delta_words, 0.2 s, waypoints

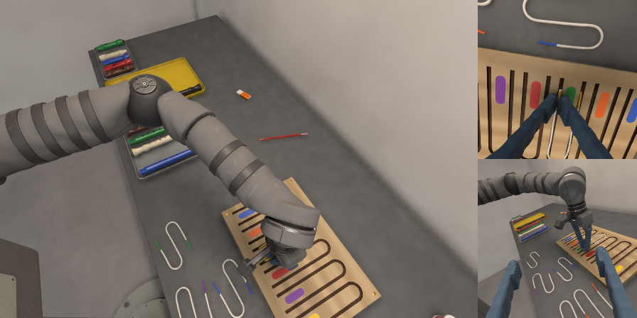R 3 461 -115, -8 27 96, 99 14 4, 124. L 77 636 133, 0 100 0, -46 0 89, 2. Camera 667, -2 83 55, 100 2 0

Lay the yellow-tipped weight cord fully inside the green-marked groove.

L right 0 tipaway 0 open 14
